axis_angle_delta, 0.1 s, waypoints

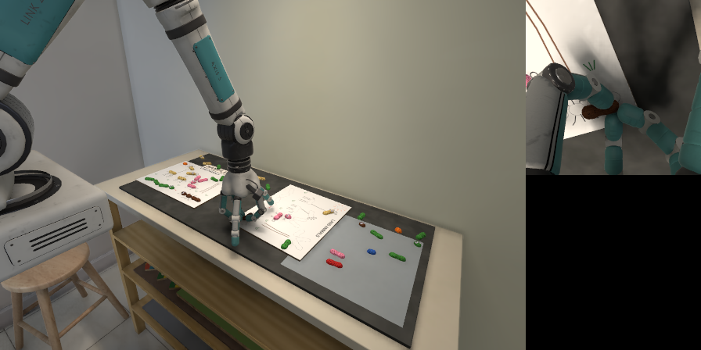R 467 -157 29, 1 -10 -100, -18 98 -10, 11, tips 0 -14 133, 104 -34 136, 7 10 132, -8 12 133, -104 -34 137. Base. Camera -5 -543 453, 74 52 -43, 58 -81 3

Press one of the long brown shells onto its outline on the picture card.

position: 0.0 0.0 0.0; rotation: 0.96 -0.27 -0.08 0.2; gripper: 0.9; thumb: 0.0 0.1 -0.1; index: 0.0 0.0 0.0; middle: 0.0 0.0 0.0; ring: 0.1 -0.2 -0.1; little: 0.0 0.0 0.0
base: 0.0 0.0 0.0
